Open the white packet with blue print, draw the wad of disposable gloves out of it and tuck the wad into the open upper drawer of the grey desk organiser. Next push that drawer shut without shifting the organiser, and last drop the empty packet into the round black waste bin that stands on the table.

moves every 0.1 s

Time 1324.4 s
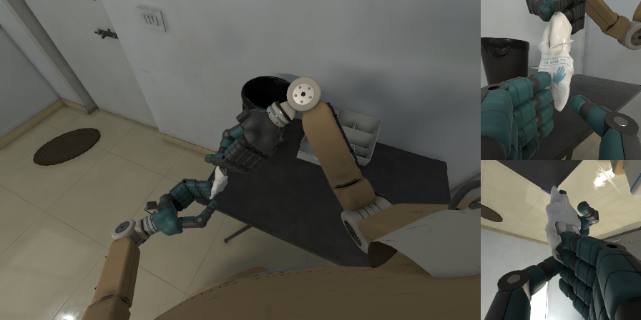C554 R489618339428567481526500403000t500490679i543508684m514508684r486508684l457508684e574614291 L473658327591489541541496409026t500528680i543476683m514476683r486476683l457476683e435621233

Lt500495500i500505500m500505500r500505500l500505500
L500498499t500495500i500505500m500505500r500505500l500505500
Lt500495500
Lt500495500i500505500m500505500r500505500l500505500
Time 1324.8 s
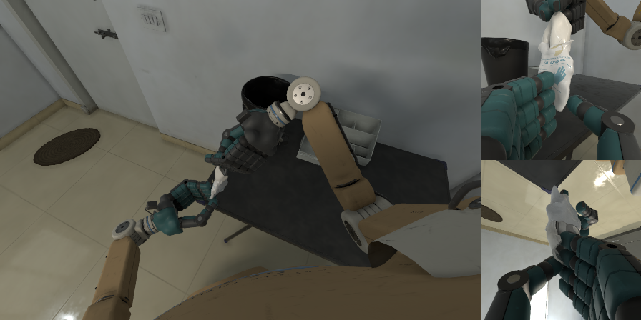C554 R489618339428567481526500403000t500490679i543508684m514508684r486508684l457508684e574614291 L473658327591489541541496409017t500523680i543481683m514481683r486481683l457481683e436621233

Lt500495500i500505500m500505500r500505500l500505500
Lt500495500
Lt500495500i500505500m500505500r500505500l500505500
Lt500495500i500505500m500505500r500505500l500505500
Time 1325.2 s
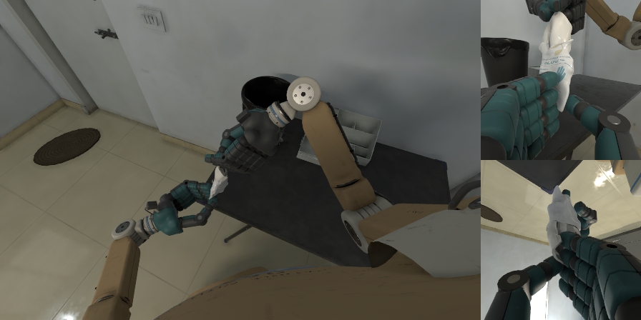C554 R489618339428567481526500403000t500490679i543508684m514508684r486508684l457508684e574614291 L473658327591489541541496409006t500518680i543486683m514486683r486486683l457486683e436621233

Lt500495500
Lt500495500i500505500m500505500r500505500l500505500
Lt500495500i500505500m500505500r500505500l500505500
Lt500495500i500505500m500505500r500505500l500505500
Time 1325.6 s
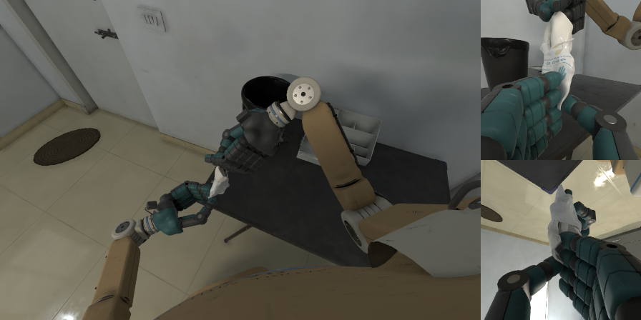C554 R489618339428567481526500403000t500490679i543508684m514508684r486508684l457508684e574614291 L473658327591489541541496409000t500515681i543491684m514491684r486491684l457491684e436621233

Lt500499500i500505500m500501500r500505500l500505500
Lt500497499i500501499m500501499r500501499l500501499
Lt500487494i500506497m500506497r500506497l500506497
Lt500477489i500510496m500510496r500510496l500510496
Lt500471484i500513494m500513494r500513494l500513494
Lt500472485
hold
Lm500512495
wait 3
R500497496501501501500 L497497504507500503500
